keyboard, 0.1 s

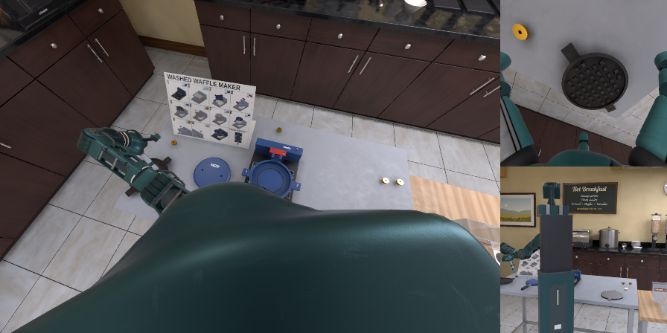R -445 645 345, -1 100 0, -24 -1 -97, 148, tips 0 -108 135, 94 54 138, -95 55 137. Base. Camera 756, 0 90 43, 100 0 0

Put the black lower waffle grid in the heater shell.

> a13 r2 s12 q1
